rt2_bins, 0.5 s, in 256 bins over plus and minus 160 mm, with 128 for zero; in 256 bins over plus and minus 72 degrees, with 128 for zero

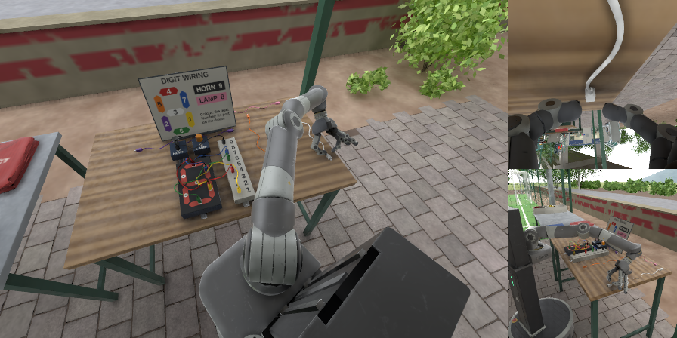R 250 -601 827, -68 20 -70, -39 -92 11, 25, tips 0 -25 158, 30 125 156, 0 23 160, -30 125 157. Base. Head -41 53. Camera -4 108 1559, 46 -39 -80, -65 -76 0

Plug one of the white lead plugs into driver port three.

0 125 128 114 128 128 128 213 128 128 128 128 128 128 128 128 128 128 128 128 128 128 128 128 128
